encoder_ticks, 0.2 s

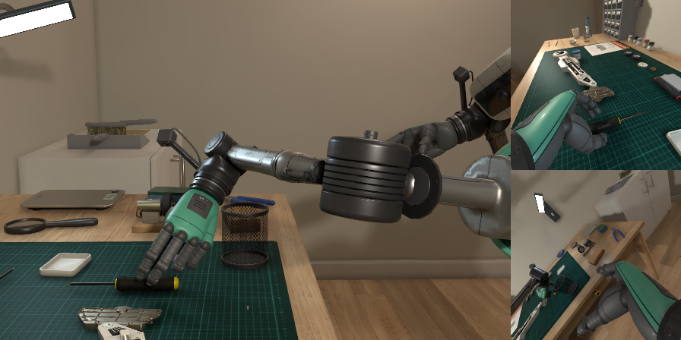R joints 82 37 -37 144 -127 75 -56, 467 51 912, 0 95 -32, 97 -8 -23, 96, tips 15 -12 123, 21 106 124, 4 106 125, -13 107 122, -28 104 102. L joints -33 113 59 91 58 -109 161, 593 549 779, 37 38 -85, 71 -70 -1, 38, tips 15 -20 124, 23 -73 125, 6 -73 125, -10 -40 66, -21 -39 59. Torso joints 27. Camera -75 1028 1080, 67 -72 -18, -73 -69 0
2977,2472,1628,3681,606,2899,1405,96,15,-12,123,21,106,124,4,106,125,-13,107,122,-28,104,102,1671,3333,2722,3085,2713,803,3879,38,15,-20,124,23,-73,125,6,-73,125,-10,-40,66,-21,-39,59,27

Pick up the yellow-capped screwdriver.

2977,2472,1627,3681,606,2899,1405,96,15,-12,123,21,106,124,4,106,125,-13,107,122,-28,104,102,1658,3332,2714,3086,2713,818,3891,38,15,-20,124,23,-73,126,6,-72,125,-10,-40,66,-21,-39,59,27
